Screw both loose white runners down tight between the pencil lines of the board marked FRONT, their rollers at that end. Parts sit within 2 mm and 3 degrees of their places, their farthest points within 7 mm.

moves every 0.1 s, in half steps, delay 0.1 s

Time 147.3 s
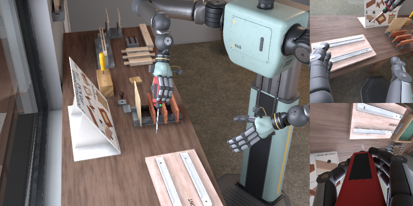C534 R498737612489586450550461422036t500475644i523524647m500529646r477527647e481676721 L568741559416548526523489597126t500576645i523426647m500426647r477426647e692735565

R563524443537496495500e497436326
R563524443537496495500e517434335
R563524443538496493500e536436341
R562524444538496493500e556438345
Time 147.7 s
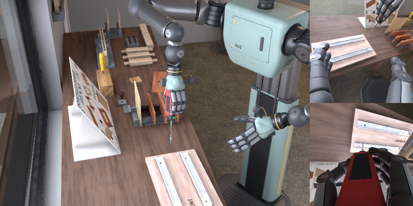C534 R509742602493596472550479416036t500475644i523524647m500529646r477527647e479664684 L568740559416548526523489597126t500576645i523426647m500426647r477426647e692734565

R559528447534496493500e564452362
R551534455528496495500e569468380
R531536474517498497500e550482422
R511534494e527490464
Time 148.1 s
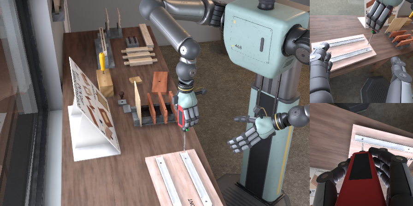C534 R522750589498600500552501414036t500475644i523524647m500529646r477528647e492654654 L568741558416548526523488597126t500576645i523426647m500426647r477426647e692735565

R500520504500500500500e507498490
R499506506e502502496
Re501500498
hold
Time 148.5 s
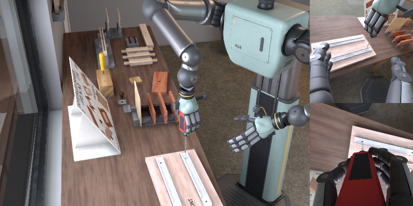C534 R522755589498600501551502414036t500475644i523524647m500529646r477527647e495653649 L568740559416548526523489597126t500576645i523426647m500426647r477426647e692735565

R501496503
R501506507
R504516511
R502520510
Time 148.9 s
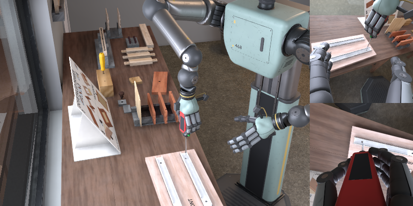C534 R523755589498600501552502414036t500475644i523524647m500529646r477528647e495653649 L568741558416547526523489597126t500576645i523426647m500426647r477426647e692735565

R502518505
R501510503
R501500503
hold
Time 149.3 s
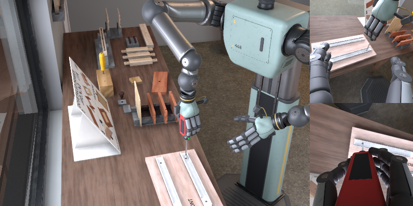C534 R523760590498600501552502414036t500475644i523524647m500529646r477528647e495656649 L568741558416548526523489597126t500576645i523426647m500426647r477426647e692735565

hold
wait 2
R498498504
R498498505
hold
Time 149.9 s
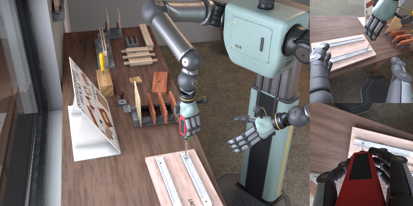C534 R523760590498600501552502414036t500475644i523524647m500529646r477528647e494656649 L568741559416548526523489597126t500576645i523426647m500426647r477426647e692735565

hold
hold
R504498502
R504500502
R504504502
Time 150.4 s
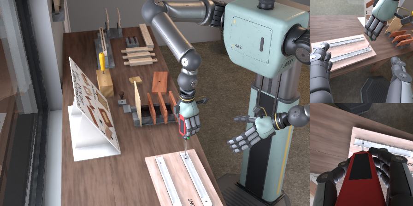C534 R523760590498600501552502414036t500475644i523524647m500529646r477528647e494656649 L568740559416548526523489597126t500576645i523426647m500426647r477426647e692735565

R501504503
R500504504
R500504504
hold
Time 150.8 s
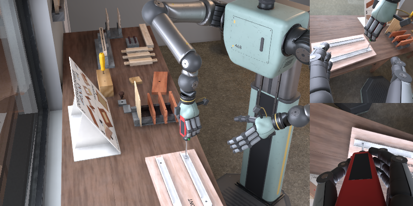C534 R523761590498600501552502414036t500475644i523524647m500529646r477528647e494657649 L568741559416548526523489597126t500576645i523426647m500426647r477426647e692735565

hold
R501502503
hold
hold
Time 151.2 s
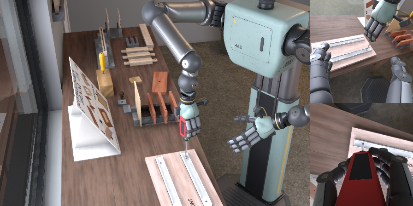C534 R523762590498600501552502414036t500475644i523524647m500529646r477527647e494657649 L568740559416548526523489597126t500576645i523426647m500426647r477426647e692735565

R500504504
hold
R500506504
R498508504
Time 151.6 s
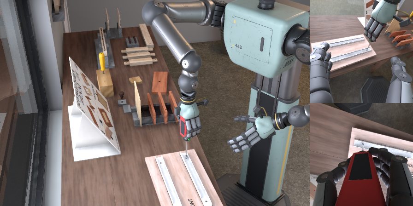C534 R523762590498600501552502414036t500475644i523524647m500529646r477527647e494657649 L568740559416547526523489597126t500576645i523426647m500426647r477426647e692735565

R498510504
hold
R499512508
hold
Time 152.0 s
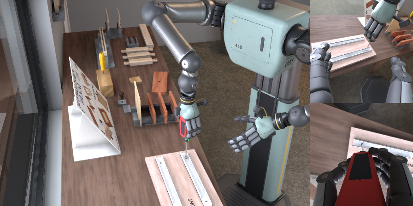C534 R523762590498600500552501414036t500476644i523524647m500529646r477528647e494657649 L568741559416547526523489597126t500576645i523426647m500426647r477426647e692735565

hold
hold
hold
hold
